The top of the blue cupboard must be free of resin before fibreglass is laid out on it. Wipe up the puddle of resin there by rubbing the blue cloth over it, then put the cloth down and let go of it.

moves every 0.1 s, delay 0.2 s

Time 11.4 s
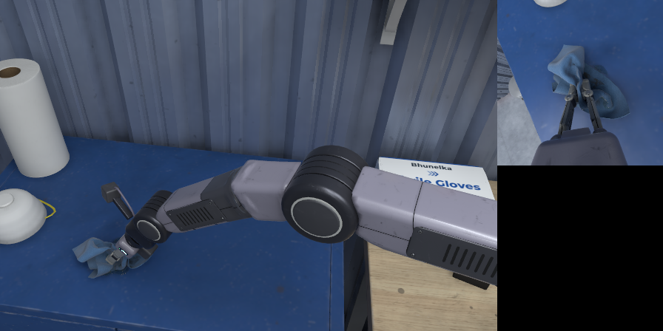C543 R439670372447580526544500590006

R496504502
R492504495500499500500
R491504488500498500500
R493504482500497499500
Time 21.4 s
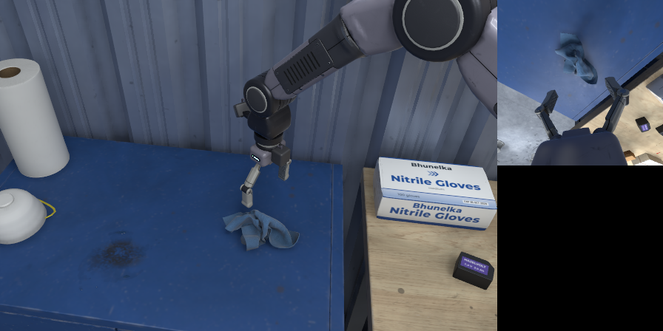C543 R506640385500600501570500571089

hold
hold
hold
R499503500500504500500
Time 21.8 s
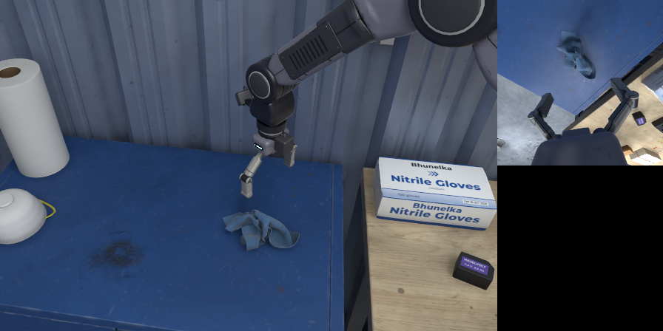C543 R507636385500600500570500572092

R499506501500508500500
R499510502500513500500
R500512502500516500500
R500513502500518500500
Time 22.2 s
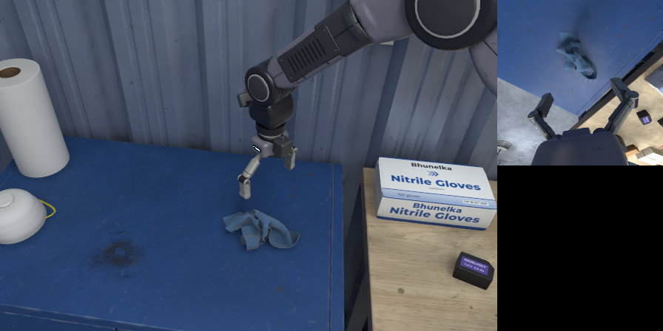C543 R506638385500600500575500566092

R500513502500518500500
R500513502500518500500
R499513502500518500500
R499514502500518500500
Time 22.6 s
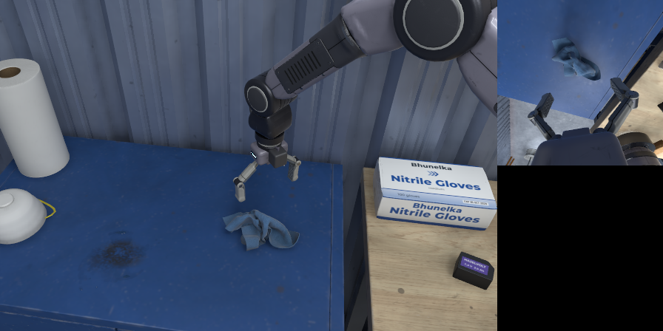C543 R506644386500600500591500542092

R499513502500518500500
R500513501500518500500
R500513501500518501500
R500513502500518501500
